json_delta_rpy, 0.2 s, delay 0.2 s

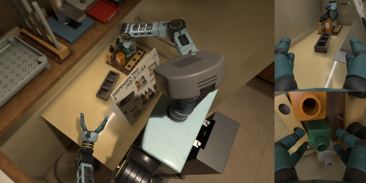R 547 -444 123, 13 -20 -97, 94 -28 18, 59, tips 19 -38 131, 19 38 131, -19 38 131, -19 -38 131. L 408 97 164, 44 -90 -7, -89 -43 -13, 112, tips 19 66 131, 19 -66 131, -19 -66 131, -19 66 131. Base. Camera 85 240 1099, 20 -40 -90, -85 -52 4

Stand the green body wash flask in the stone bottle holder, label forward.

{"right": {"position": {"x": 0.2, "y": 0.1, "z": -3.5}, "grip": 0.40, "thumb": {"thumb_x": 0.0, "thumb_y": 3.3, "thumb_z": -0.5}, "index": {"index_x": 0.0, "index_y": -3.9, "index_z": -0.5}, "middle": {"middle_x": 0.0, "middle_y": -3.9, "middle_z": -0.4}, "ring": {"ring_x": 0.0, "ring_y": 3.9, "ring_z": -0.5}}}
